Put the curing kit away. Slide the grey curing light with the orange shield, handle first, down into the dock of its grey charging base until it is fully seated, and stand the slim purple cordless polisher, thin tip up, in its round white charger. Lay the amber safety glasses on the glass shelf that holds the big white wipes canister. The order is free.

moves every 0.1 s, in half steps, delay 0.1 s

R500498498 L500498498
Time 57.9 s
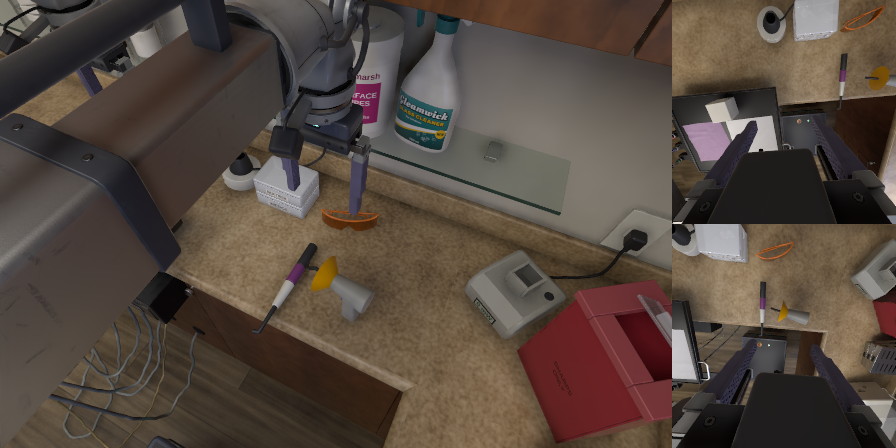C554 R496600334500600500589500455080e485537311 L420600372500600500589500455080e409537349

R500500500 L500500498
R498508500e500510500 L500508500e500510500
R498520500e500522500 L498520500e500522500
R498532498e500534500 L498532500e500534500
R500544498e500542500 L500544498e500542500
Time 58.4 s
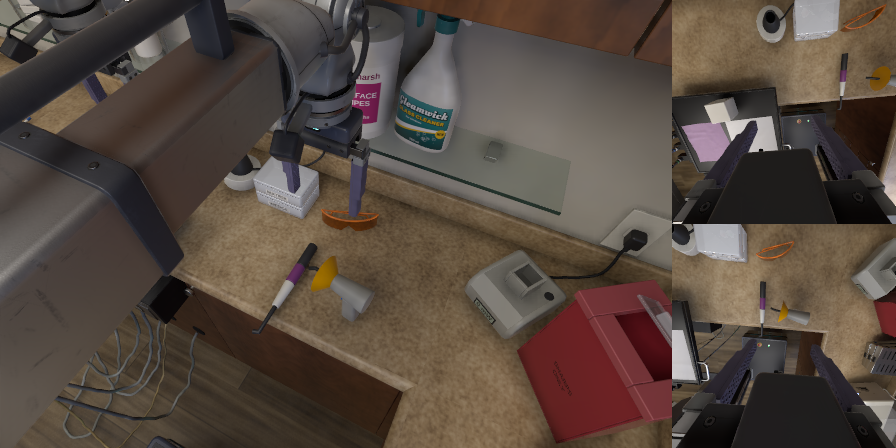C554 R496602334500600500589500455080e485539311 L420602372500600500589500455080e409539350

R500552498e500546500 L500552498e500546500
R500558500e500548500 L500558498e500548500
R500558500e500548500 L500558500e500548500
R500560500e500548500 L500560500e500548500
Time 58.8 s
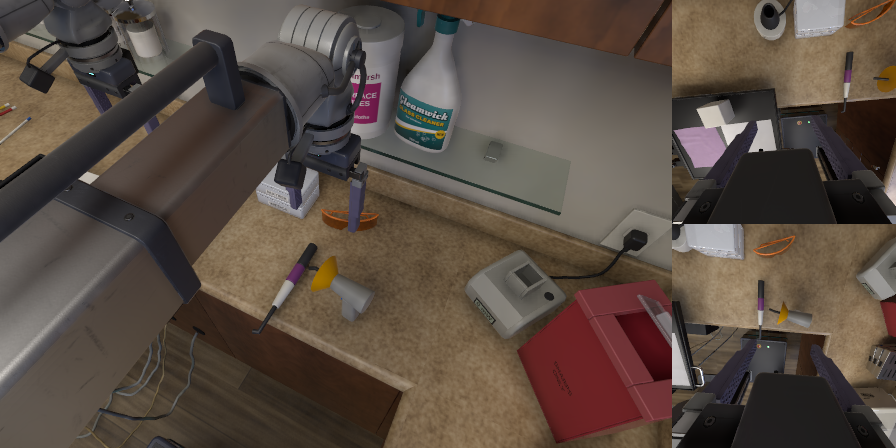C554 R496611334500600500589500455080e485549311 L420611372500600500589500455080e409549349

R498558498e500548500 L500558500e500548500
R498560498e500548500 L498560498e500548500
R500560498e500548500 L498560498e500548500
R500560500e500548500 L498560498e500548500
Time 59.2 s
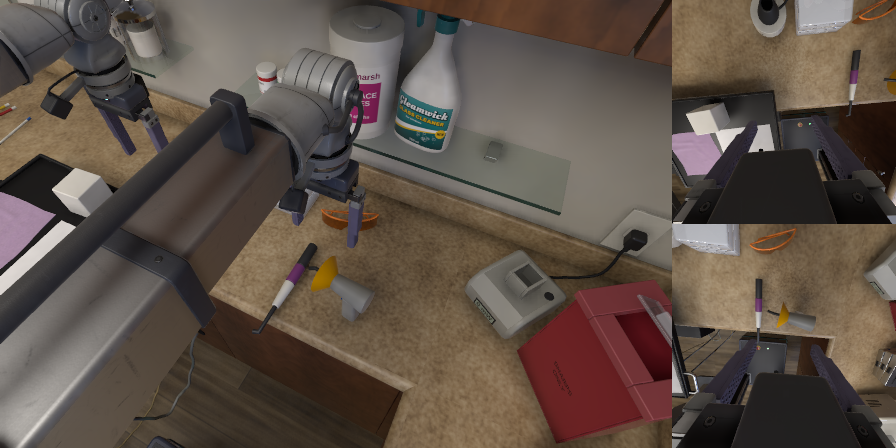C554 R496621334500600500589500455080e485559311 L420621372500600500589500455080e409559349

R500558500e500548500 L500558500e500548500
R498560500e500548500 L500560500e500548500
R500558498e500548500 L500558500e500548500
R500558498e500548500 L500558498e500548500
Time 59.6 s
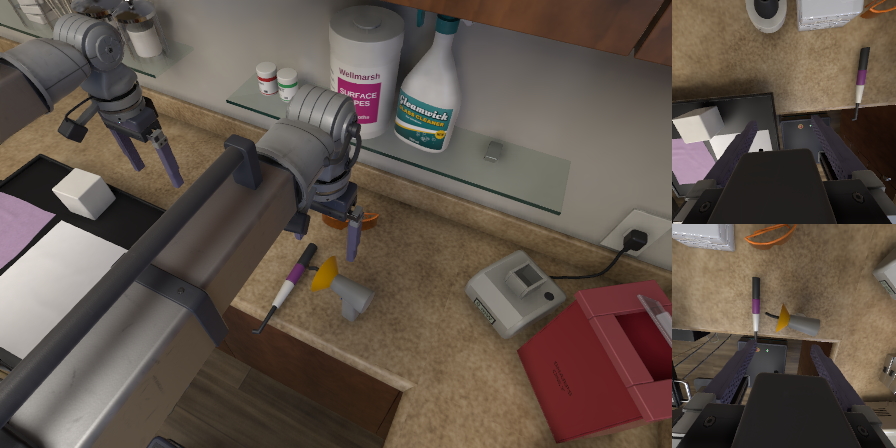C554 R496631334500600500589500455080e485569311 L420631372500600500589500455080e409569349

R500558498e500548500 L500558498e500548500
R498558500e500548500 L500558498e500548500
R498560500e500548500 L500560500e500548500
R500558500e500548500 L498558500e500548500
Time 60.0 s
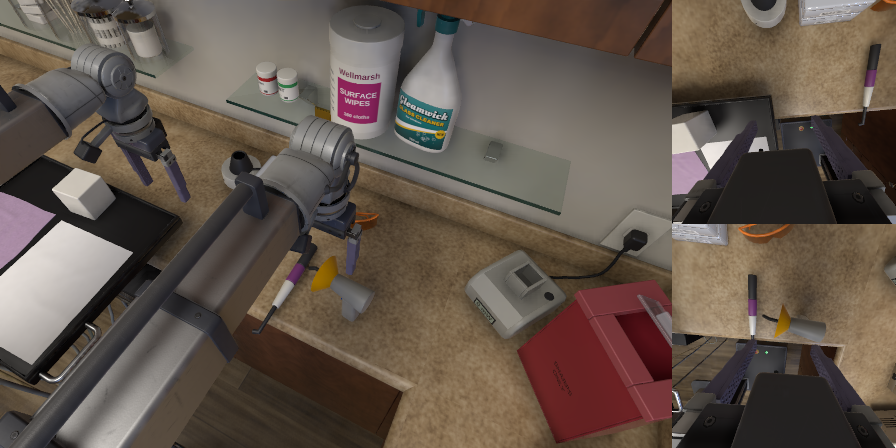C554 R496641334500600500589500455080e485579311 L420641372500600500589500455080e409579349

R500554498e500548500 L498554500e500548500
R500544498e500546500 L498544498e500546500
R500530498e500532500 L500530498e500532500
R500512500
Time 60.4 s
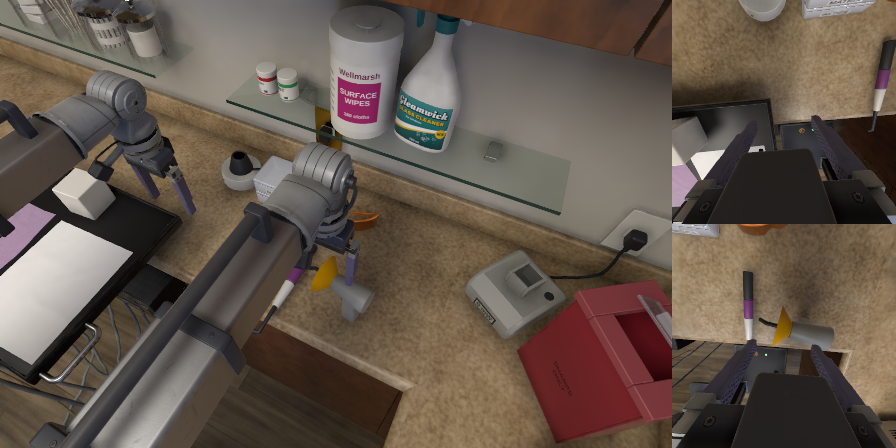C554 R496651334500600500589500455080e485588311 L420651372500600500589500455080e409588349

L500500500
hold
hold
R505498512506512496482 L499498508504500498500
R512498527513526493500 L499498518506498496500
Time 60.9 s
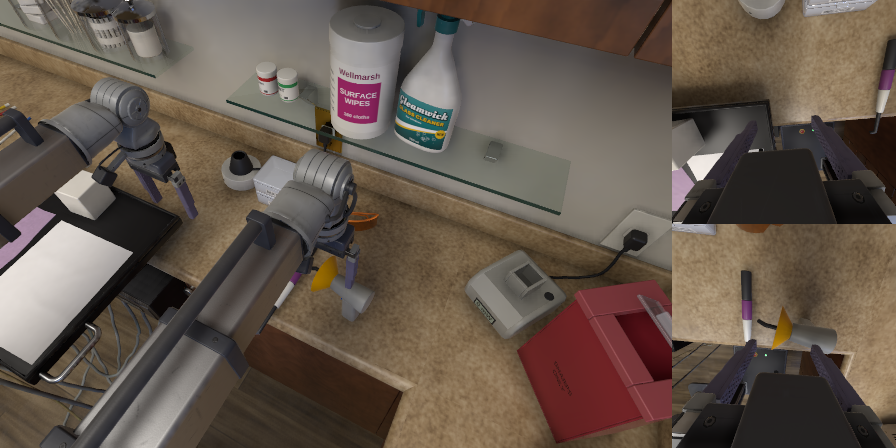C554 R496653334500600500589500455080e485590311 L420653372500600500589500455080e409590350

R519496539517542491500 L496498530510496495500
R525494544519552491500 L495496540515496493500
R525494538517560491500 L493494546517496491500
R524492528515566493500 L493492548519496491500
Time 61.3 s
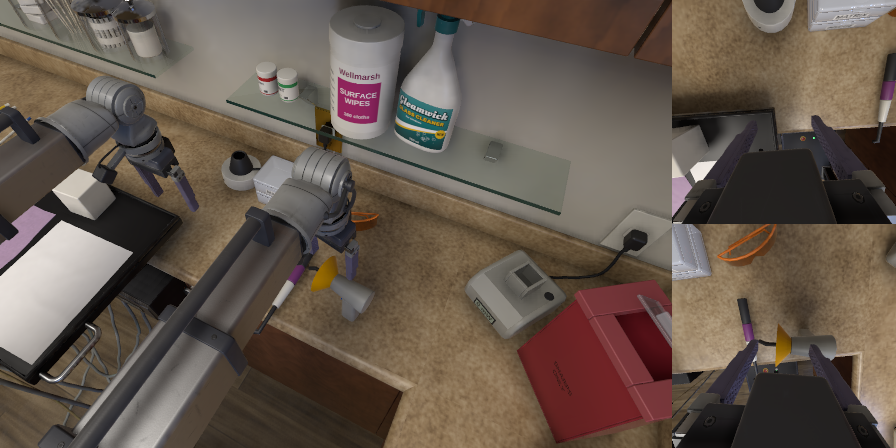C554 R500652342508599510571502430066e484590313 L420653379504600508590500457080e406590351

R519494513512568497500 L491492547519494491500
R518496501508568499500 L491490547519494493500
R517496489504570500500 L491488547519494493500
R513498481500570500500 L491488545519496493500
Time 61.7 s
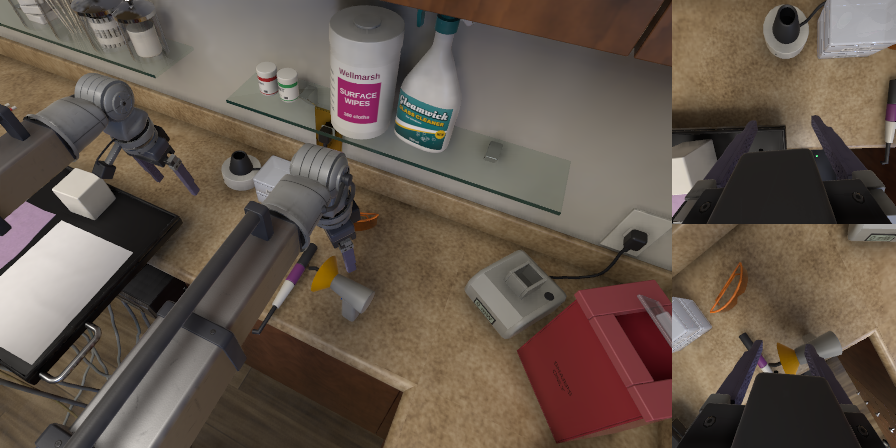C554 R504652344515598511532506405062e484590315 L418651388509597520592500460080e402590353

R512498471498570500500 L489486545517496493500
R511498465494570498500 L489486543517496493500
R509496459492570495500 L489484543517496493500
R507496456492568495500 L487484539517496493500
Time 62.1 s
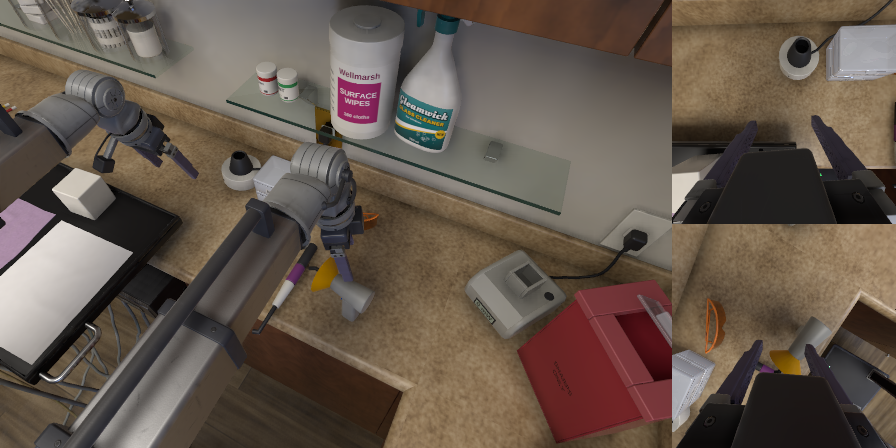C554 R507652338519598501484504401062e484590315 L416649398512594532593500463080e398590355

R505494458492560493500 L488484533515496493500
R505494464492550493500 L490486525512496495500
R504494474494536496500 L493488520510498497500
R503496482496524496500 L495492514506498498500
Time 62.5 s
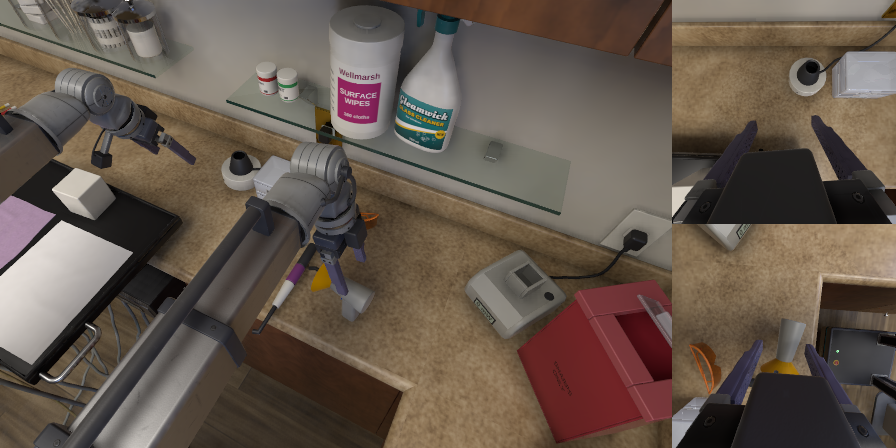C554 R508651331521597488448501415062e484590316 L414647404515590541594500466080e395590355

R501496488498514498500 L498494506
hold
hold
hold
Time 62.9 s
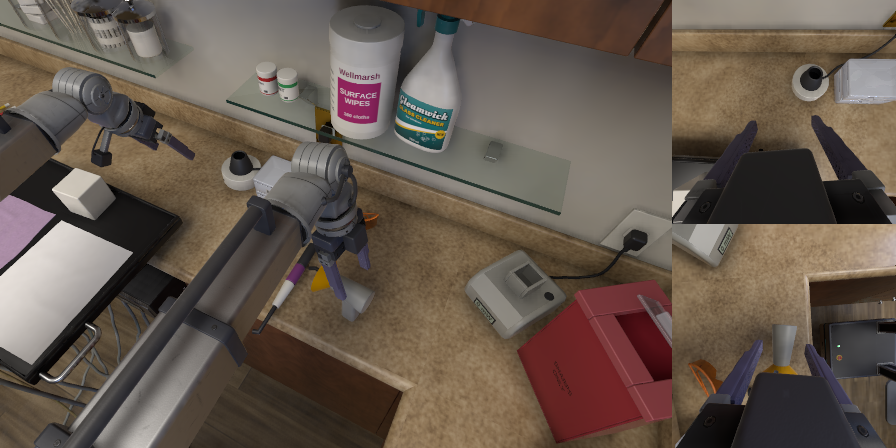C554 R508651329521597485440500420062e484590316 L413646406515589542594500466080e395590355

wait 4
R500502500 L500502500
R500516500e500518502 L500514500e500518500
R500534498e500534502 L500532500e500534500
R500548498e502546500 L500548500e500546502
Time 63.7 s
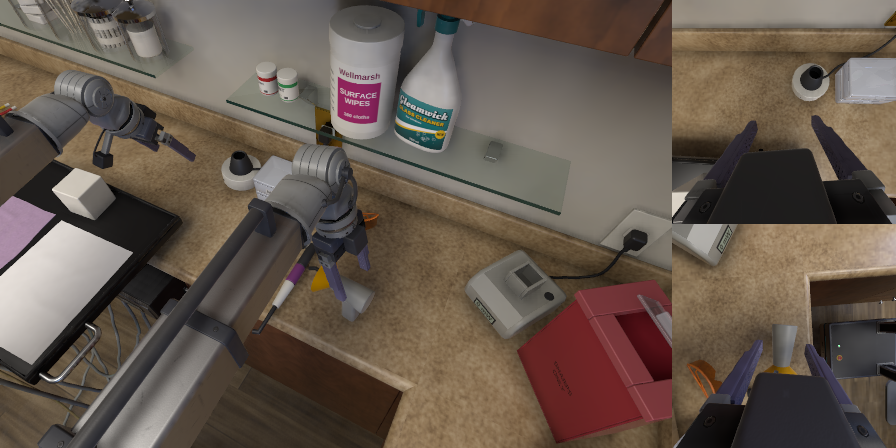C554 R508653329521597485440500420062e484591316 L413648406515589542594500466080e395591355

R500556498e502550498 L500554500e502550504
R500554500e502548500 L498554498e502548502
R498546500e498548504 L498544498e498548496
R498530500e498532504 L498528498e498532494
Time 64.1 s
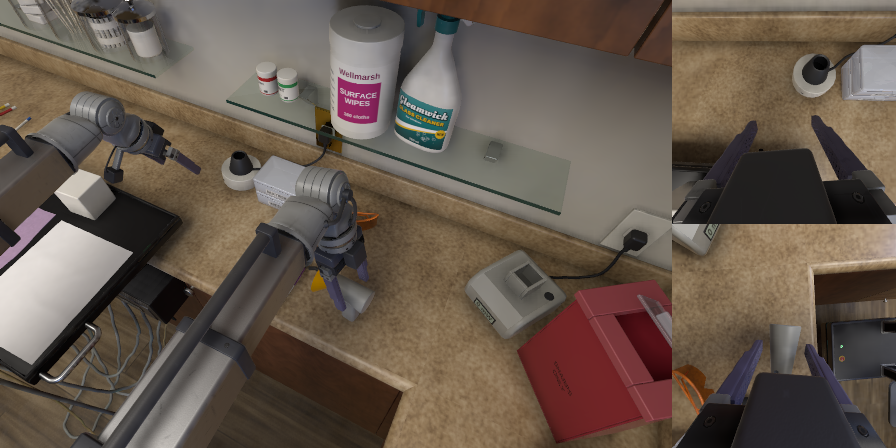C554 R508664329521597485440500420062e485604316 L413660406515589542594500466080e395604356

hold
hold
R500496498
hold
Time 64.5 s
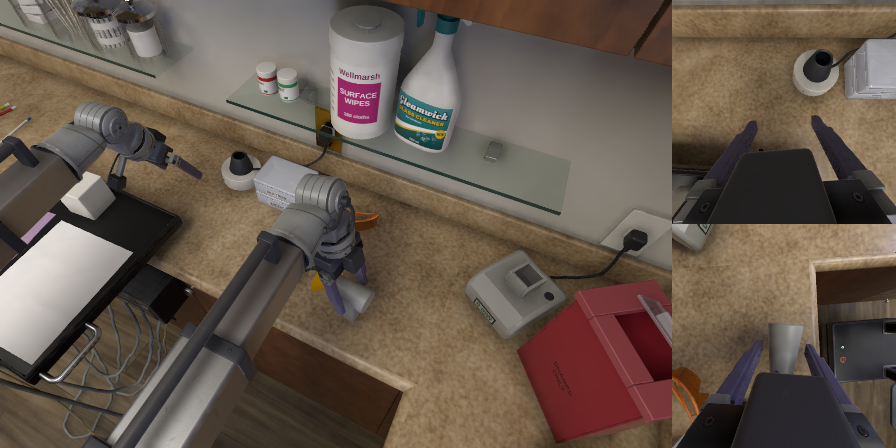C554 R508666329521597485440500420062e484605316 L413661406515589542594500466080e395605355

hold
R500498498498500500460
R500498498498500500460
R500498500500500500460
R500498500500500500460
R500498498500500500460
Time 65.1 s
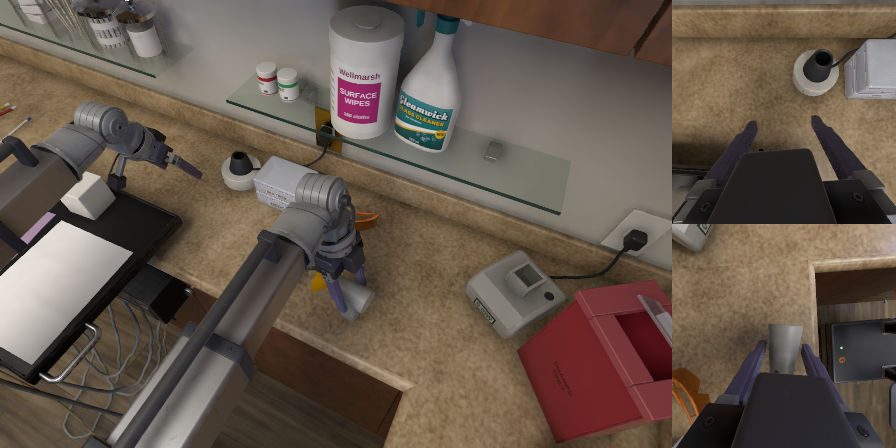C554 R508666329521597484441500420047e484605316 L413661406515589542594500466080e395605355

R500498498500500500490
R498498498500500500490
R498498500500500500490
hold
hold
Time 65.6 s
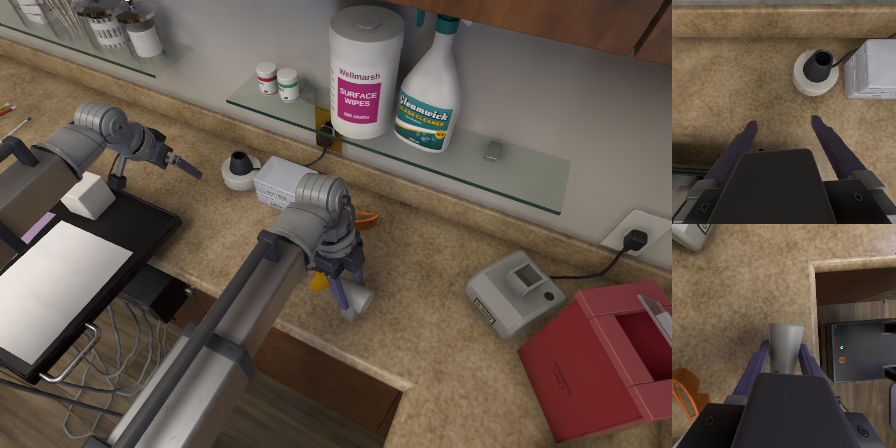C554 R508666329521597484441500420041e484605316 L413661406515589542594500466080e395605355

R500498498
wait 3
L500496500
R500490500e500492500 L500490500e500492498
R500478500e500480500 L500476500e500480498
R500460498e498464500 L500460498e500464498
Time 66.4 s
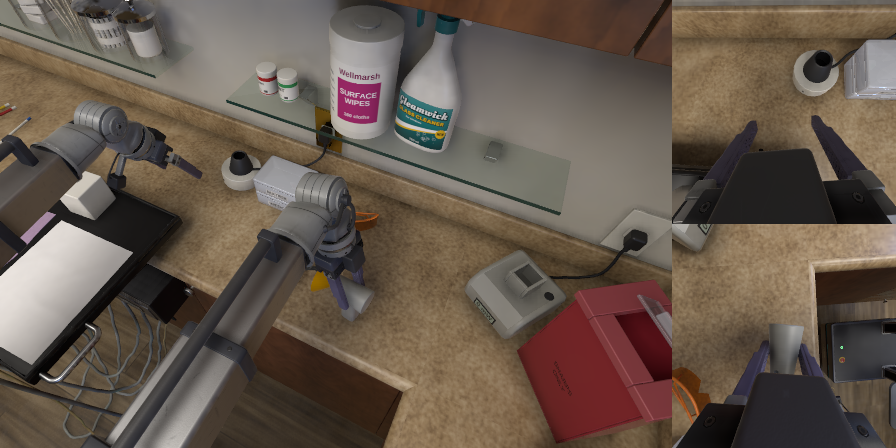C554 R508665329521597484441500420041e484605316 L413660406515589542594500466080e395605355

R498446498e496454500 L500446498e498454494
R500434498e494450504 L500434498e497450490
R500436500e494452504 L500436498e497452492
R500436500e496452502 L498438498e498452494
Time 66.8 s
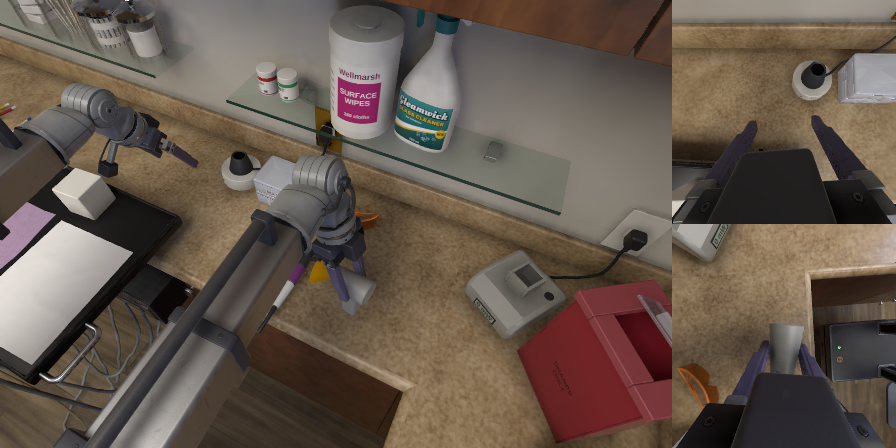C554 R508656329522596484440500420041e484596316 L413651406516588544594500466080e395596355

R498438498e498452500 L500440500e500452498
R498438498e498452498 L500440500e500452498
R500438498e498452500 L500440498e500452498
R500438500e498452500 L498440498e498452496
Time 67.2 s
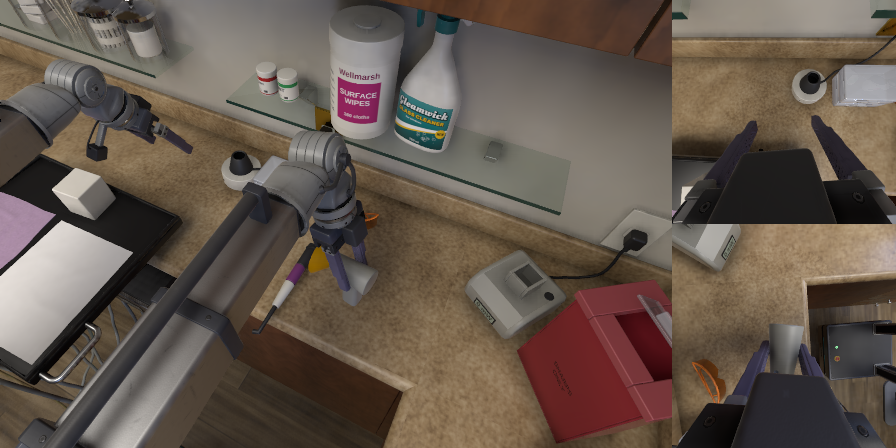C554 R508645329522596483440500420041e484586317 L413641406516588544594500466080e395586354

R500440500e500452500 L498442498e500452498
R498446498e502452496 L498450500e502452504
R500462498e502464494 L500464500e504464506
hold
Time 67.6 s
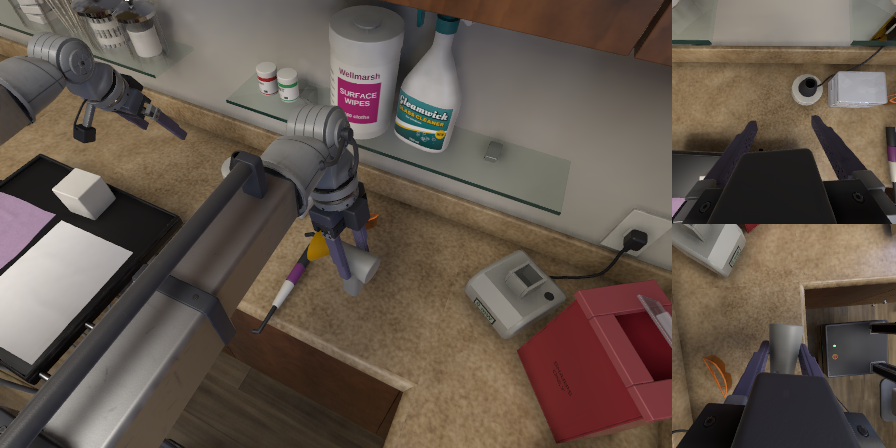C554 R508636329521596484441500420041e484576317 L413631406516589543594500466080e395576355

L500496498
hold
hold
hold
R522496496498488500500
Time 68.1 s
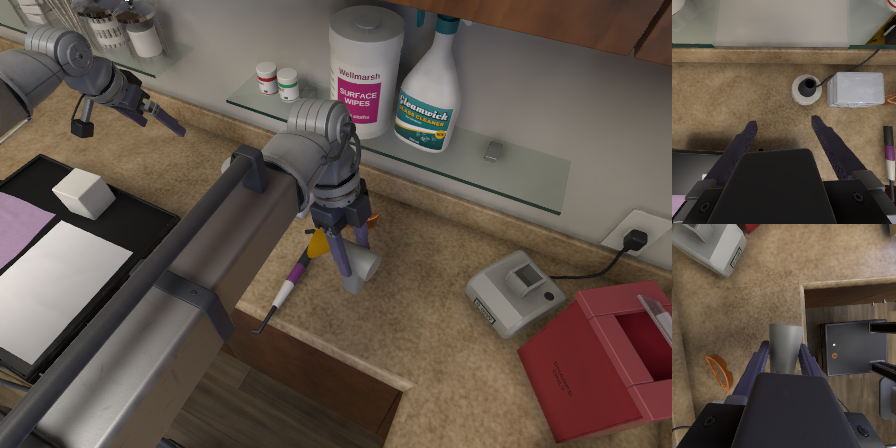C554 R508635329521597484441500420041e485574316 L413630406515589542594500466080e395574355

R551496492496474500500
R581496486492460501500
R599494485490450503500
R611494486488446503500
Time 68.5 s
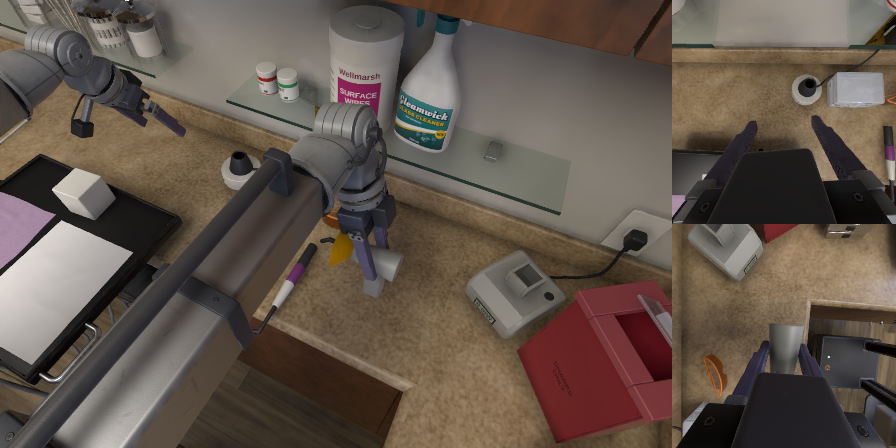C554 R520635327523596485458496409041e491574315 L413630406515589542594500466080e395574355

R615496488490446503500
R617496492492446503500
R614498498494448504500
R610498506498452502500
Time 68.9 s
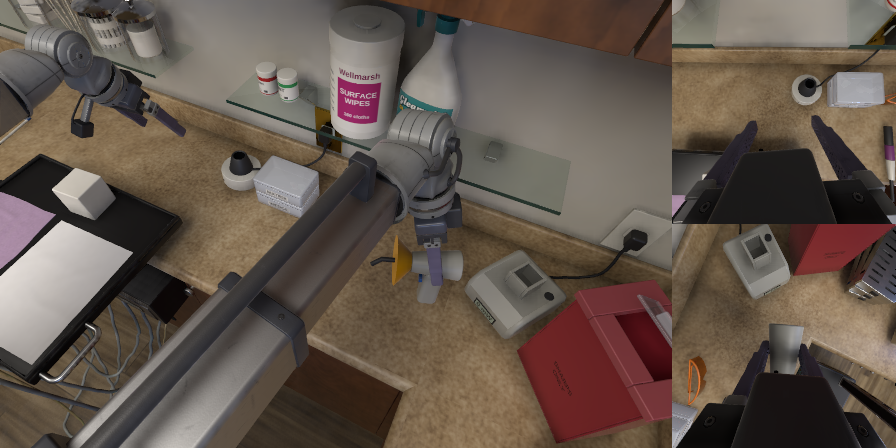C554 R543634326526596488494489401041e510574313 L413630406515589542594500466080e395574355

R607498512500456502500
R607498518502460502500
R605500524506462502500
R604498528508466503500
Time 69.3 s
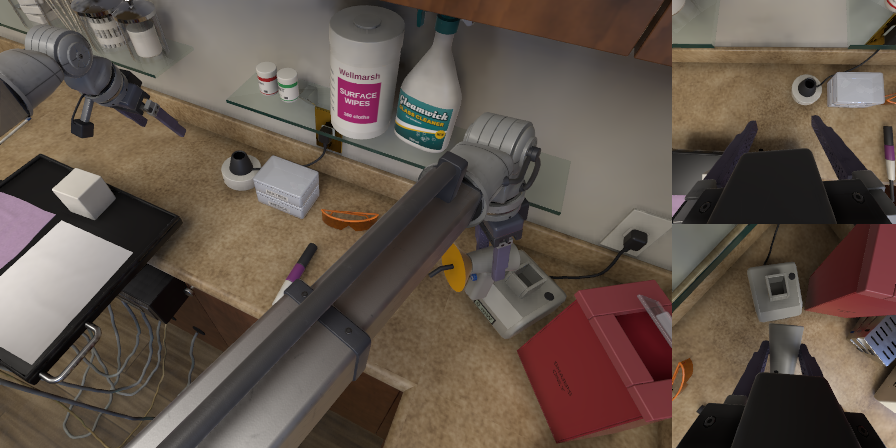C554 R565635329526596496524489403041e529574313 L413630406515589542594500466080e395574355

R600498529510468503500
R586496528510474501500
R572496525510480501500
R553494520508488501500
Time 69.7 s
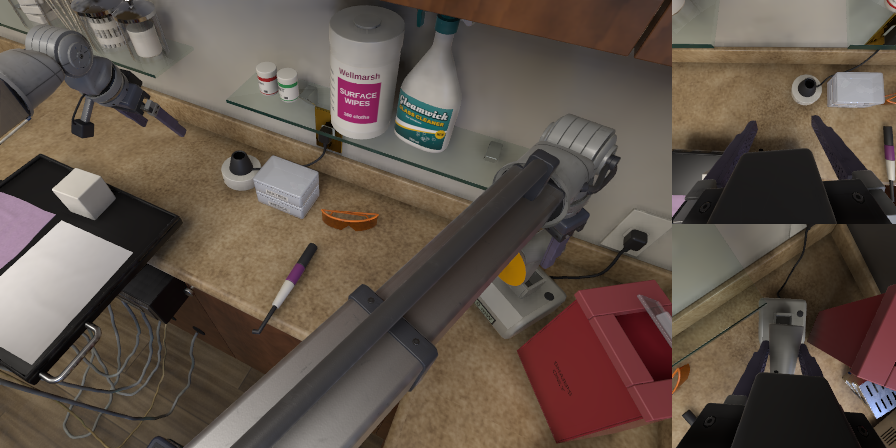C554 R584635335524597507543496410041e549574313 L413630406515589542594500466080e395574355

R535494513506492500500
R516494507
R504494500502498498500
R498496500
